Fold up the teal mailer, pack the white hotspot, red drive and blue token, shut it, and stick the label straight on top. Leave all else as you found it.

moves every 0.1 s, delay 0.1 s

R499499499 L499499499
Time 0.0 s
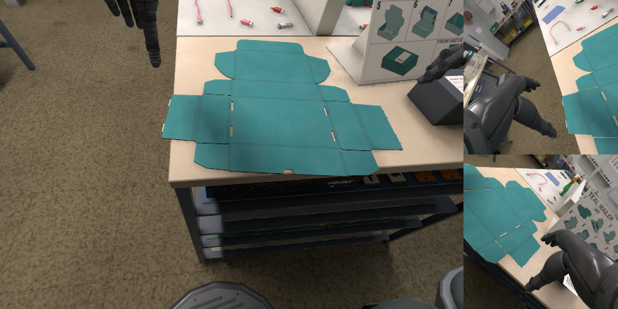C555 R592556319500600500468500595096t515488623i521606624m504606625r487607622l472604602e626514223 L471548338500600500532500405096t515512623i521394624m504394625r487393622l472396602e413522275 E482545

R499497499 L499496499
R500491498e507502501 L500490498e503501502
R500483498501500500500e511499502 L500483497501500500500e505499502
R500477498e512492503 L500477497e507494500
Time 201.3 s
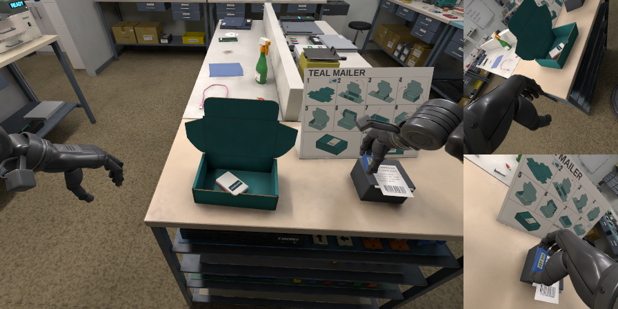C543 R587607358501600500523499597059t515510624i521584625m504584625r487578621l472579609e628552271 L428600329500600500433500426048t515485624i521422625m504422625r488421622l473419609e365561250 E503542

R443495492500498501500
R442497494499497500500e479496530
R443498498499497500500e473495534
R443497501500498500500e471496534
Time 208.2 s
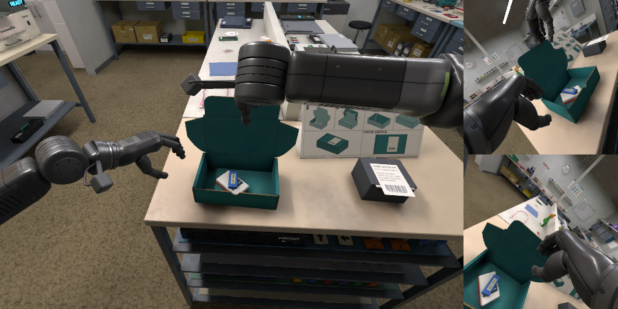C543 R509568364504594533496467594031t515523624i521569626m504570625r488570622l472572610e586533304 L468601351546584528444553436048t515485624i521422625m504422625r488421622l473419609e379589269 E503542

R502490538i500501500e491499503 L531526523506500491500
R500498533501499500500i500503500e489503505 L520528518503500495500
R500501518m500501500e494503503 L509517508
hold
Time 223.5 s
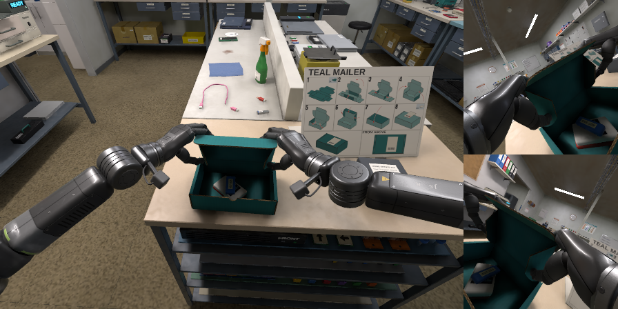C543 R524604360452572550470433568048t515516624i521579625m504579625r487579622l472581609e620569281 L482604364556572541458567439048t516484624i521421625m504422625r488421622l473419609e389599276 E503542

R499515489502493499500t502499501i499499500 L499513490502507500500t500501500i500501500
R499514490500494498500t502499500 L500513490501507501500
R500513492499494499500 L499512491500506502500
R500509494499496499500i500498500 L498508495
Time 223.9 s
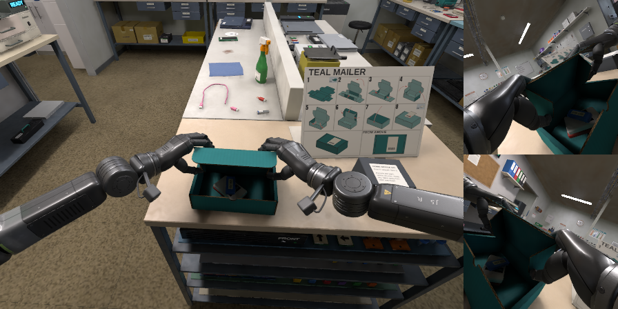C543 R523610356449572547463433564049t515515625i520580626m504579625r487579622l472581609e621574277 L482610360559572537452568444048t515485624i521421625m504422625r488421622l473419609e384590277 E503542

Ri501497500
hold
Rt501501500i501498500r500498500l500498500 Li500502500
Rt500506499i500497499m500499500r500495500l500495500
R502500499t500503500i500498500r500498500l500498500 L498499500499499500500
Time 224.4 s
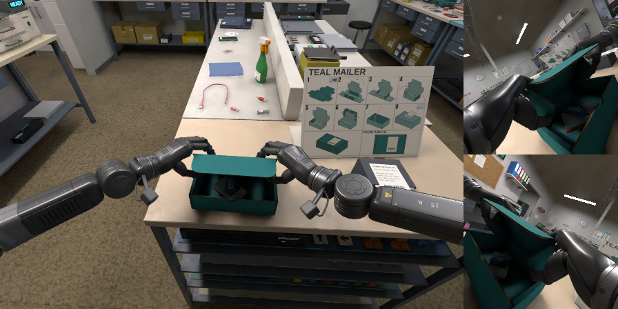C543 R523611355449573546462433564050t515514625i521580626m504579625r487578622l472580609e621574277 L481611359559573536451567444049t515485624i521421625m504422625r488421622l473419609e383588277 E503542

R508499499499500499500t500499500i500499500m500501500r500502500l500502500 L494498501498498501500i500503500
R515495499497501498500t501497500i500500501r500504500l500505500 L490499502498497502500
R520490498495502497500t501497500i499500500m500503500r500505500l500505500 L490501503498497502500
R523480497492505496500t500497500i500501500m500503500r500504500l500504500 L493505503
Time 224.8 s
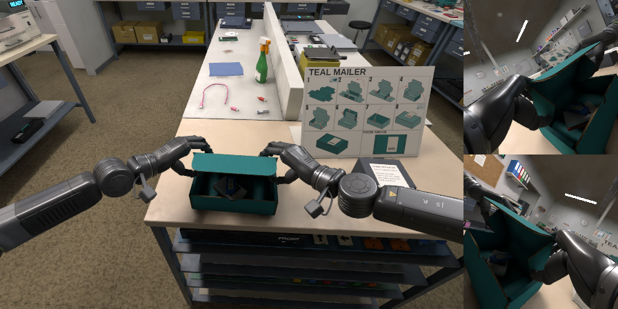C543 R527610355450575544461436566053t515513624i521583626m504579625r487579622l472581609e624569275 L479610360556574536452565441049t516485624i521420626m504422625r488421622l473419609e383589276 E503542

R525470496489509495500t500497500i500502500m500504500r500505500l500503500 L496509502t500499501i500504500
R521464496487511493500t500493500i500506500m500507500r500508500l501504500e504439497 L498510502i500505500e500500501
R511466494486510491500e496442501 L499508501e501502500
R500468493484509490500l501502500e486439507 Lt499499500i499507500e501503500
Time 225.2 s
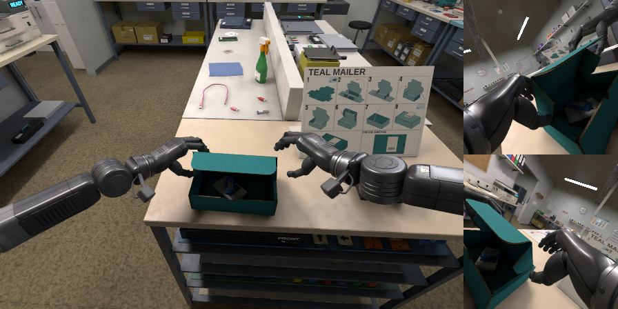C543 R537599354461584537466449579062t515508624i521586626m504585625r487586622l472586609e626546274 L477613362556575536452565441049t516485625i522419626m504422625r488421622l473419609e383588276 E503542

R492469494484509490500m500502500
R489471494484509490500l500501500e472444512 Li499508499
R487471494484508490500e470450510
R483474494483508490500l500502500e464454512 Lt499500499i499509499
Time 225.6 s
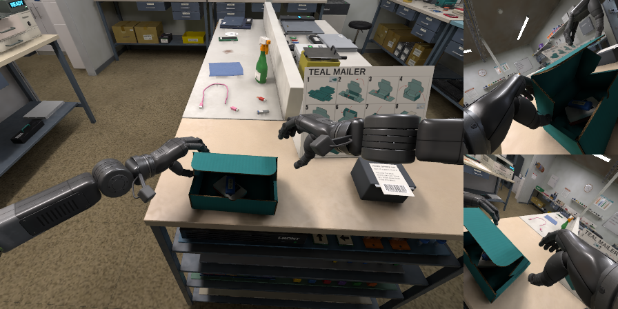C543 R535588351477595521471472591068t515505624i521588626m504588625r487589622l473588609e616524278 L477613362556574536452565441049t515484625i521419626m504422625r488421622l473419609e383589276 E503542

R477479496483508490500l500502499
R466486498484507490500 Li499509499
R453497501485505492500
R444506503486503493500e437490534 Li500510499
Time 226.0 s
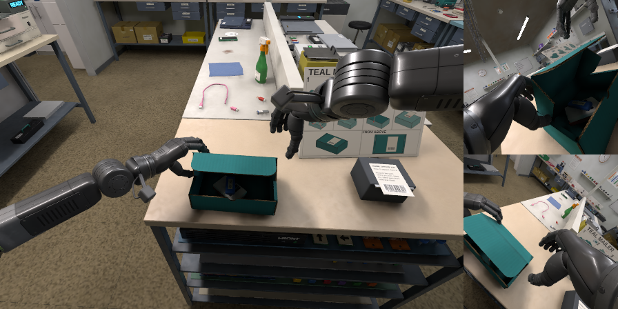C543 R525581349493600501478497598068t515505624i521588626m504588625r487589622l473587610e596511287 L477613362556574536452565441049t515485624i521420625m504422625r488421622l473419609e383589276 E503542

R441511504486503494500e433498533
R441511505487503494500e433505530
R442511504487503494500e434513526 Li499510499
R453508503490502496500e446514519
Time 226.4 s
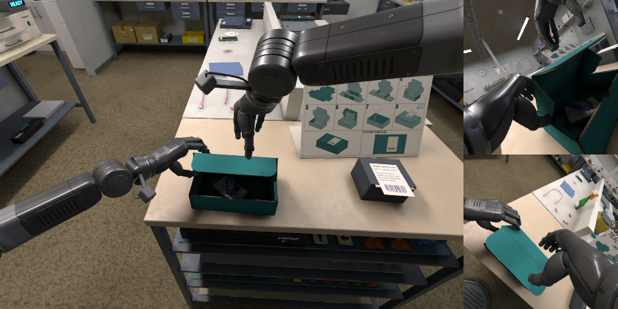C543 R502585349501598482483518597068t515505624i521588626m504588625r487589622l473587610e569512299 L478613362556574536452565441049t515485624i522420625m504422625r488421622l473419609e384589276 E503542

R474505501494501498500
Li499511499
hold
Lt500500501
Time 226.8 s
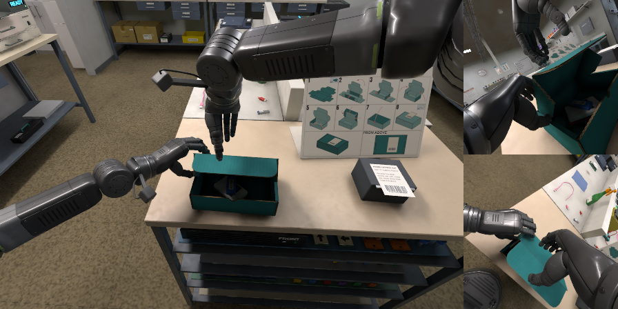C543 R492587350504596474485527595068t515505624i521588626m504588625r487589622l473587610e562515301 L478613362556574536452565441048t515484624i521421625m504422625r488421622l473419609e384589276 E503542

hold
Li499510499
Lt501500500
R501499500
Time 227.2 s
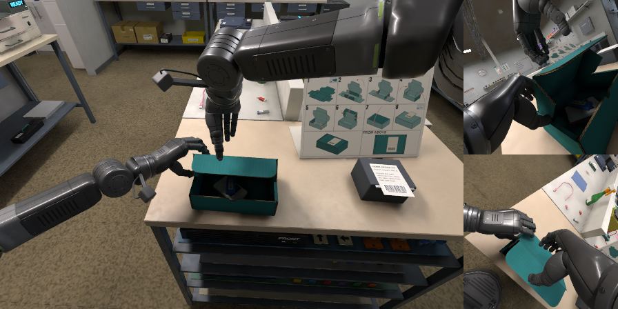C543 R492587350504597474485526595068t515505624i521588626m504588625r487589622l473587610e562515302 L477613362556575536452565441047t515484625i521421625m504422625r488421622l473419609e384589276 E503542

Lt501501500
hold
hold
L501499499500500500500
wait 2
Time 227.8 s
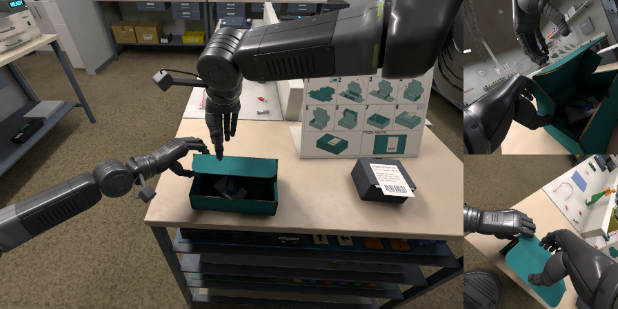C543 R492587350504597474485526595068t515505624i521588626m504588625r487589622l473587610e562515301 L478613362556574536452565441048t515486625i521423625m504422625r488421622l473419609e384589276 E503542

hold
L501499499
Li500507499
L501499499t501498500
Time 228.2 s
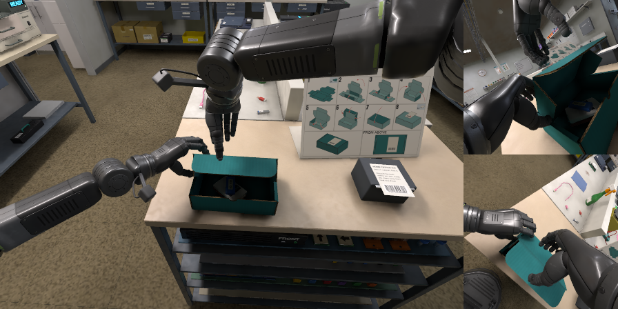C544 R492587350504597474485526595068t515505624i521588626m504588625r487589622l473587610e562515301 L478612362556574536452565441049t515487625i521424625m504422625r488421622l473419609e384589276 E503542

hold
Lt501497499i500506499
L501499499i500505499
Lt501496499
Li500504499
hold
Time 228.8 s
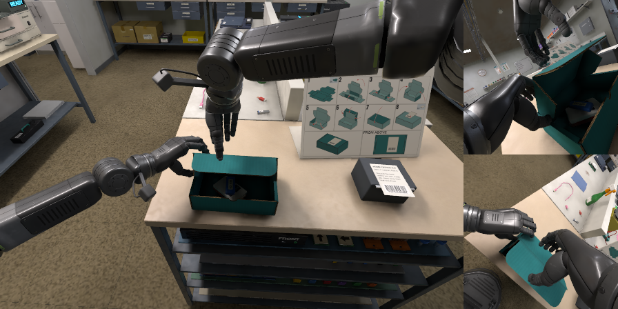C544 R492587350504597474485526595068t515505624i521588626m504588625r487589622l473587610e562515301 L478612362556574536452565441048t516485624i521423625m504422625r488421622l473419609e384589276 E503542

R501502499 Lt500501500i500501500m500497500r500497500l500497500
R501511499499500500500 Li500500499
R501520499498500500500 Li500499500
R501523499498501500500 Lt500501501
